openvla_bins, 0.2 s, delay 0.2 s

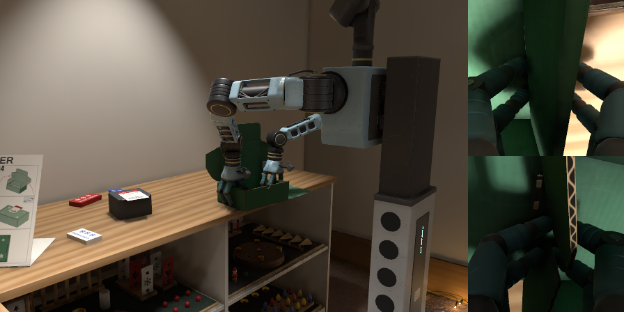R 154 149 1687, -8 99 10, -64 2 -77, 0, tips 18 0 127, 19 14 130, -19 7 127, -19 -9 126. L -5 165 1555, 0 98 18, -76 12 -64, 32, tips 19 23 131, 19 -25 131, -19 -25 131, -19 24 131. Base. Camera 1230, 0 -98 -18

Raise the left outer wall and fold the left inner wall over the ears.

128 128 128 128 128 128 0 128 128 128 128 128 128 128 128 128 128 128 128 128 128 128 128 128 128 74 128 128 128 128 128 128 128 129 128 128 127 128 128 128 128
